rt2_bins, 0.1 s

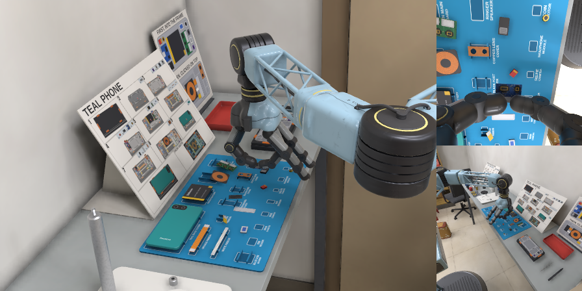R 594 97 68, -1 2 -100, -100 8 1, 3, tips 0 -15 158, 30 118 162, 0 11 160, -30 119 162. Camera 318 1273 759, 27 -85 -46, -96 -27 -7

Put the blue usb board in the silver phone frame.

0 130 110 128 128 129 129 253 128 128 128 128 128 128 128 128 128 128 128 128
